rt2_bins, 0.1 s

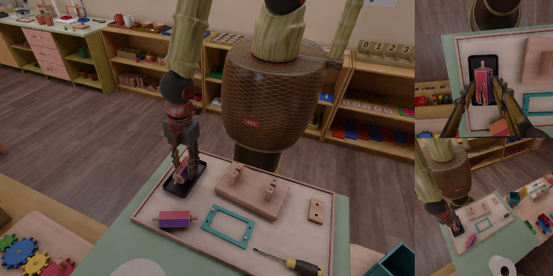R 449 -125 770, -1 0 -100, -2 100 0, 45. Camera 853 170 1312, -67 -36 -65, -47 88 0

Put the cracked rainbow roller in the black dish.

0 127 128 126 128 128 128 180
